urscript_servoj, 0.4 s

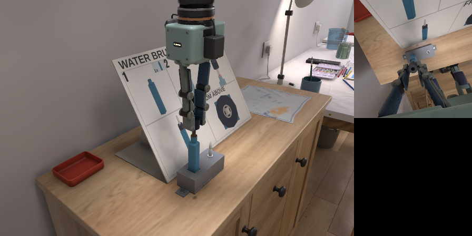R joints 1 21 36 86 -13 76 -141, 476 214 170, 1 0 -100, -6 -100 0, 21. Torso joints 197. Base. Camera 186 617 417, 57 -69 -45, -78 -63 -2
servoj([0.0238, 0.3682, 0.6278, 1.5035, -0.2217, 1.3323, -2.4553])
rq_move(215)
set_torso([0.197])
set_base([0.000, 0.000, 0.0000])

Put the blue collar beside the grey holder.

servoj([0.0300, 0.3517, 0.6315, 1.4528, -0.2099, 1.3960, -2.4697])
rq_move(255)
